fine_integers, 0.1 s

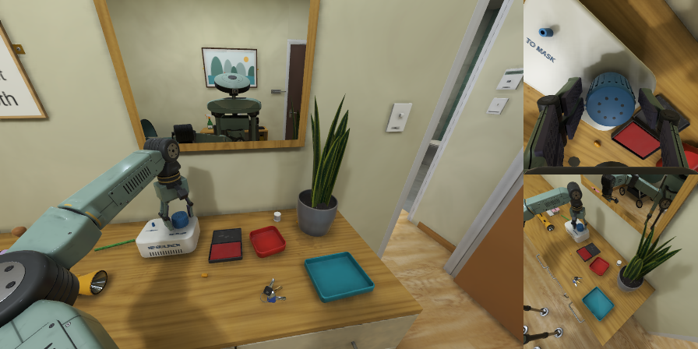R 781 159 106, 0 0 -100, 60 -80 0, 66. Base. Camera 246 -19 503, 88 -19 -43, -21 -98 0
78067,15948,10622,29771,9973,8,6597,0,0,0

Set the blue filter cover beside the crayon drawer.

78073,15955,10593,31186,3642,14,3902,-8,-14,1
